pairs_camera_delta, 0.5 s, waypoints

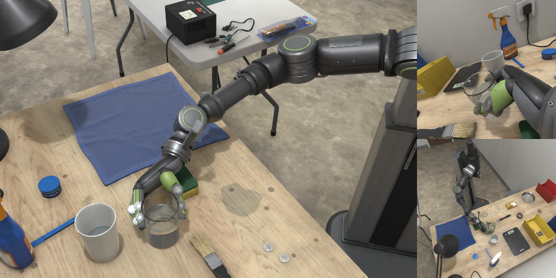R -96 152 843, 25 92 -31, -96 21 -17, 62, tips 14 7 113, 25 86 113, 7 85 114, -12 86 111, -28 81 97. Camera 1652, 0 -72 -69

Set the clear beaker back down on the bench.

position x=+0 y=+0 z=+1 grip=+3 thumb thumb_x=+1 thumb_y=-2 thumb_z=+0 index index_x=-1 index_y=+2 index_z=+0 middle middle_x=+0 middle_y=+1 middle_z=+0 ring ring_x=+0 ring_y=+1 ring_z=+0 little little_x=+0 little_y=+2 little_z=+0
